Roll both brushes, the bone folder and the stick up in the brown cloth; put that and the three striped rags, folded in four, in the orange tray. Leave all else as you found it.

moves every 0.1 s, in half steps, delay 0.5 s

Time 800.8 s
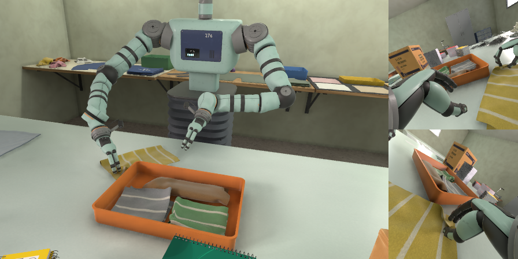C522 R435610439527596490536481409019t514527603i517556604m503561604e404548532 L492596459454586478500524597039t513486605i518434605m503434606e586555490

Rt499491499
hold
hold
hold
hold
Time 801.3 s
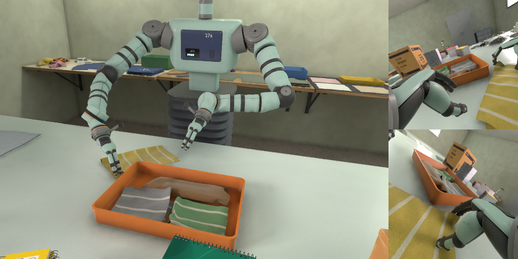C522 R435610439527596490536480409063t513502605i517578605m503578605e403547531 L492596459454586478500524597039t513486605i518434605m503434606e586555490

R500490504500502500500t499504500i500499500m500498500 L497496499501506497500t500503500i500498500m500498500
R497478508500504500500t500510502i500494501m500497500 L491494495503512497500t500506500i500495500m500495500
R497470508502506499500t500503500i500499500m500499500 L486492493505516496500
R496468510504508498500t500508501i500495500m500497500 L484490493505518496500
R496470510502510499500t501519500i500488500m500494500 L482492494505518496500
R496474512502512499500t500499500i500502500m500501500 L482492492502518495500t500503500i500497500m500497500
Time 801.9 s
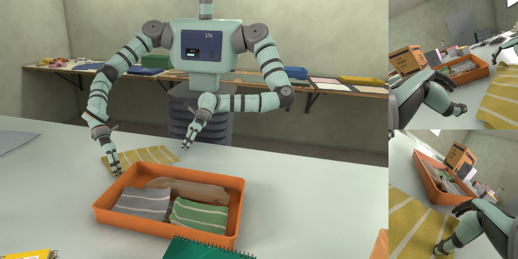C522 R435610439527596490536481409073t513495604i517580605m503580605e403547531 L492596459454586478500524597039t513486605i518434605m503434606e586555490

R499478518502516499500 L482492492502518495500t500508500i500492500m500492500
R500480522502520499500 L480494493503520497500e484468472
R501480523504522498500t500495499m500501500 L477494492503520497500e482466473
R502480525503524497500 L475492493503518497500e479470476
R502480527503526497500 L474494494502518495500
